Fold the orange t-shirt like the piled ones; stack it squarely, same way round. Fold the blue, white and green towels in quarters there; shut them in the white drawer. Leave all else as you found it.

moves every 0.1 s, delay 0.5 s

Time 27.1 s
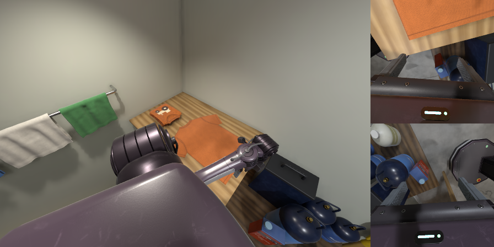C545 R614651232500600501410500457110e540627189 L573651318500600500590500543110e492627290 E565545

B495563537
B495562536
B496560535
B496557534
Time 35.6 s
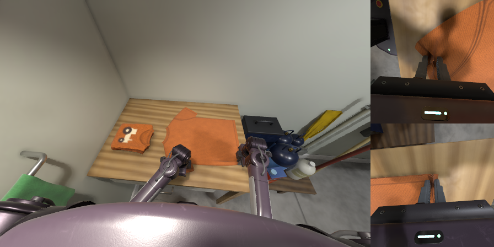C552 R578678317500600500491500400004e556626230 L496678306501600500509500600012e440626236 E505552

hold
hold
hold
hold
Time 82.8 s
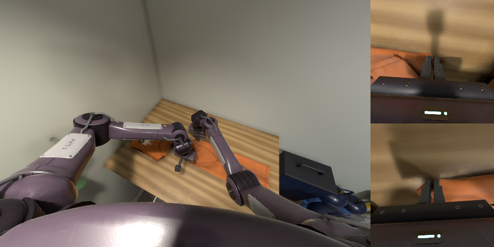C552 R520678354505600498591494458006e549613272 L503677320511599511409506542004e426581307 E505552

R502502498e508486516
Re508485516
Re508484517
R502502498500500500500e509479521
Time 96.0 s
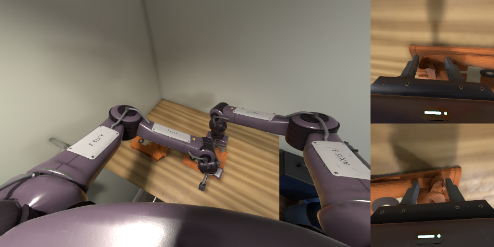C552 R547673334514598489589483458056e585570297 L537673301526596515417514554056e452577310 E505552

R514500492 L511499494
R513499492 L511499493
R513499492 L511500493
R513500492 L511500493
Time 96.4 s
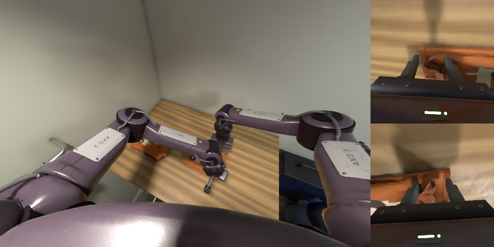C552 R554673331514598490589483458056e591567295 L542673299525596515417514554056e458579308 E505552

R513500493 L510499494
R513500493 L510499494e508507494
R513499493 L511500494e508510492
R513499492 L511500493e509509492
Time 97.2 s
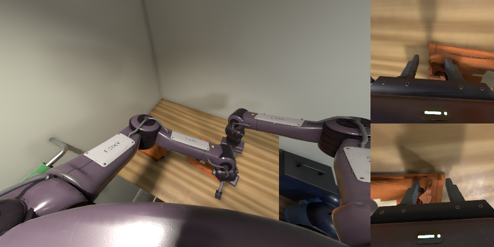C552 R566673325514598490589483458056e601566289 L553673294525596515417514554056e467583304 E505552

R504484499501500502500 L502484495501500502500e508502496
R502489499 L501489496e506499498
hold
hold
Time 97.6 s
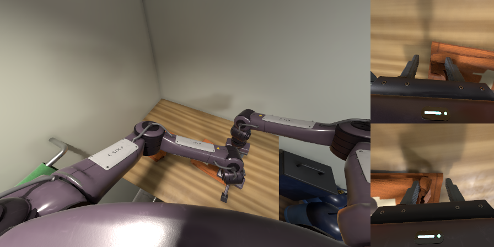C552 R571671323514599490589483458056e604564286 L556671292524596515417513554056e469586301 E505552

hold
hold
R491501500502504503492 L491503504501500504500
R483503502505508506484 L482506510502500508500
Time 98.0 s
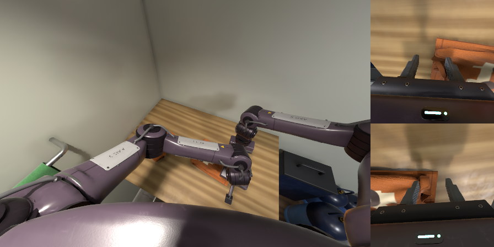C552 R572666323511599491590486458056e608561283 L557665290522596516416510554056e471587300 E505552

R480504503507508507500 L479506512502500509500
R480505503507508506500 L481507511502500508500
R487508501504505504500 L487508507501500505500
R494510501 L493509502
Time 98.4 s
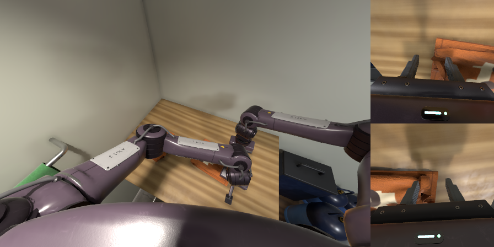C552 R571666323509599492589488456056e609561282 L556666291520597517416508554056e471587300 E505552

R497512501 L497511500
R498513500 L498511500
R498512500 L498510500
R499511499 L497509500
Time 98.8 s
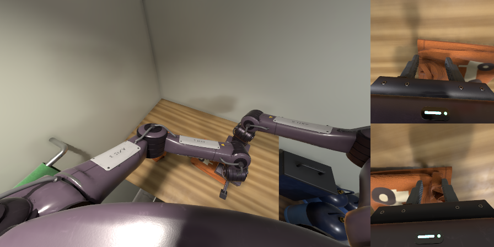C552 R564669325501600500584499446040e610563280 L549669296509598519416498554056e472586300 E505552

R499506499 L498505500
R499502499
hold
hold
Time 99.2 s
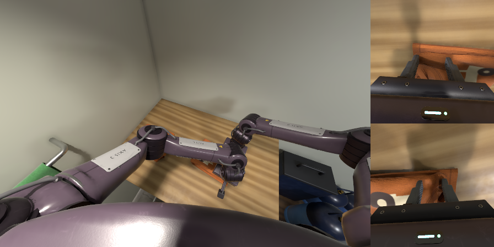C552 R563674325500600500584500446040e609566281 L548674296509598519416497554056e472588299 E505552

R500501499499500498503 L498500499
R500501499498500496508 L498500498
R501501498 L497501497
R502501497500500499512 L497500497
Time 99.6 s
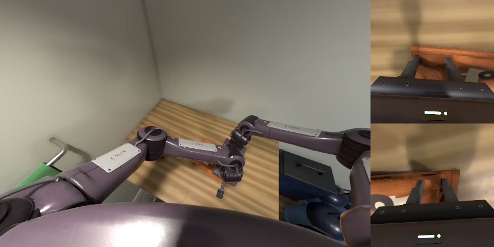C552 R563676326500600500584500446040e608568282 L548676297509598519416497554056e471589299 E505552

R502502497 L498500497
R502502498500500500505 L498500497
R503502497 L497500497
R502502498500500500505 L497500497
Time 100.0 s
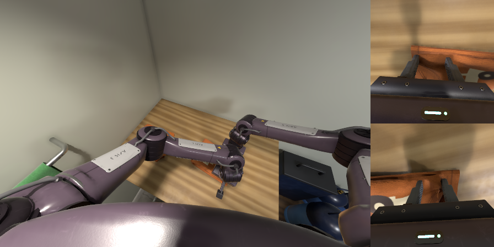C552 R563676326503600499584497446042e607568283 L548676297509598519416497554056e471589299 E505552

R503502497 L497500497
R503501497500500499505 L498500497
R504502497 L498500497
R503502498 L498500497
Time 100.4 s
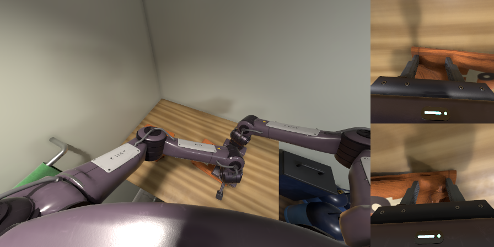C552 R564677325502600499584498446057e608568282 L547676296509598519416497554056e471589299 E505552

R502501498499501500497
hold
R501502498500500499496
R501502498500500498509
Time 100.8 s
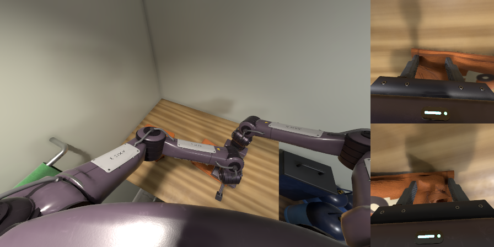C552 R565677324501600500584499446066e609568281 L546676295509598519416497554056e470590299 E505552

hold
hold
L499500499
hold
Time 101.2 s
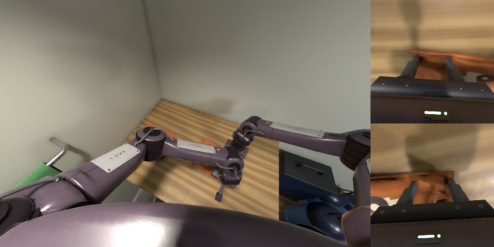C552 R566677324500600500584500446063e610568280 L546676294509598519416497554056e470590299 E505552

hold
hold
R501497499500500502492 L500496500497500501504
R502492499501500504500 L502492500495500503500
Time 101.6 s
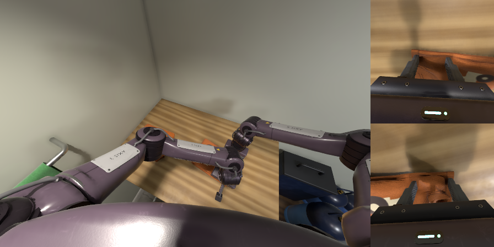C552 R566677324501600500584499446065e610568280 L546676294509598519416497554056e470590299 E505552

R503493498501500505500 L505494500495500503500
R503497498501500505500e506496494 L506498499496500502500
R501502499501500503495 L503501499
R499505499 L499504499
R498507499 L498506499
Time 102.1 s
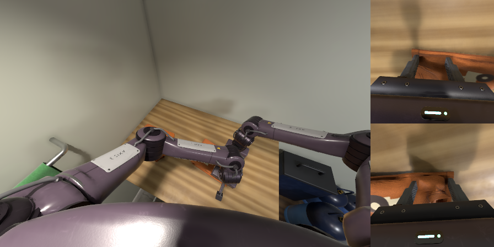C552 R566676324498600500584502446065e611567279 L547675294508598516416498554056e471590299 E505552

R499506499 L498506500
R499504499
L499502499
L499502500
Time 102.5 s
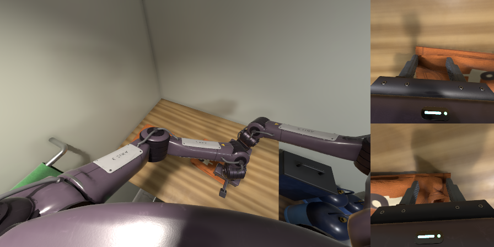C552 R567675324493600502584507446057e613566276 L548675294505599511416498554060e473589298 E505552

hold
hold
hold
R498503499500500500491 L498502500499500500490
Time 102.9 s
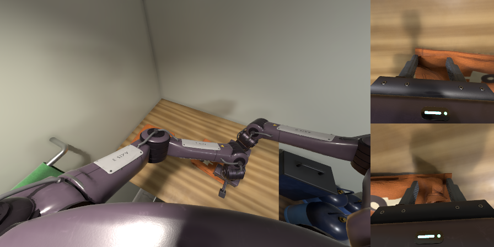C552 R567677324493600502584507446059e613567277 L548677295505599512416498554060e474589298 E505552

R497503500500500500490 L496502501499500500490
R496503501500500501490 L495502502500499500490
R494503502 L494502503e498497503
R494503502500500500490 L494502503500500500490
R496503501500500500490 L495502502500500500490
R496503501500500501490 L495502502500500500490
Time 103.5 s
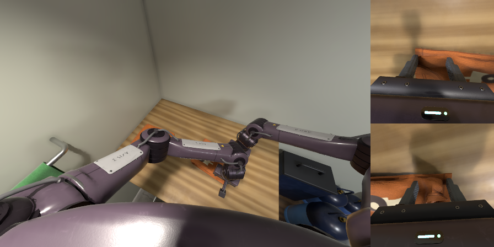C552 R567677325493600502584506446059e613567277 L548677295505599511416498554060e474589298 E505552

R496503501500500500490 L495502502500500500490
R496503500500500500490 L495502502500500500490
R496503500500500500490 L495502502500500500490
R497503500500500500490 L495503502
